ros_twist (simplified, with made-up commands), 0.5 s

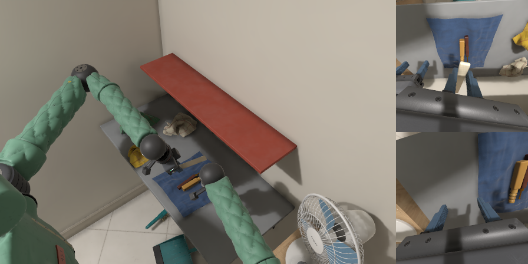R 712 -77 101, 18 1 -98, -7 100 0, 70. L 642 94 194, 45 3 -89, 18 98 12, 21. Base. Camera 285 -556 1164, 39 57 -72, 82 -57 0

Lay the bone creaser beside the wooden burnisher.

right_twist: {linear: {x: 0.000, y: 0.000, z: 0.000}, angular: {x: 0.00, y: 0.00, z: 0.00}}
right_gripper: {position: 0.070}
left_twist: {linear: {x: 0.047, y: 0.000, z: -0.182}, angular: {x: -0.18, y: 0.12, z: 0.38}}
left_gripper: {position: 0.011}
cmd_vel: {linear: {x: 0.000, y: 0.000}, angular: {z: 0.000}}
